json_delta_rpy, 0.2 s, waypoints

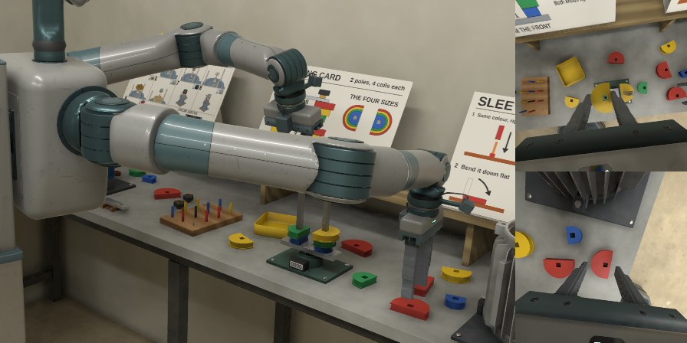R 623 -525 56, 0 0 -100, -94 -34 0, 66. L 573 -193 228, 28 8 -96, 27 -96 0, 46. Base. Camera -483 -1404 707, 58 76 -29, 80 -60 5

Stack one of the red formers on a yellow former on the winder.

{"right": {"position": {"x": 0.6, "y": 0.2, "z": -29.1}}, "left": {"position": {"x": -1.0, "y": -0.9, "z": -10.7}, "rotation": {"roll": 0.1, "pitch": 0.1, "yaw": -0.5}, "grip": 0.29}, "base": {"forward": 0.1, "left": 0.1, "turn_left": 0.0}}
